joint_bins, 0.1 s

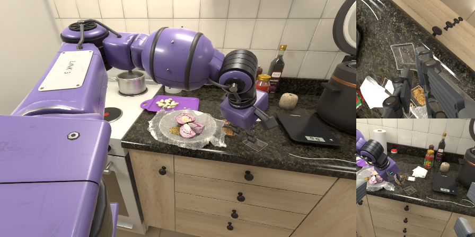R joints 79 74 20 143 98 -74 -137, 412 -69 391, 57 77 -29, 78 -62 -10, 128. L joints 115 102 -79 129 -104 67 -27, 577 280 103, 50 2 -86, -86 -4 -50, 13. Torso joints 377. Camera 169 74 412, 48 70 -54, 83 -56 0

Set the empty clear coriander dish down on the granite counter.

128 128 128 128 128 128 128 255 128 128 128 128 128 128 128 26 128
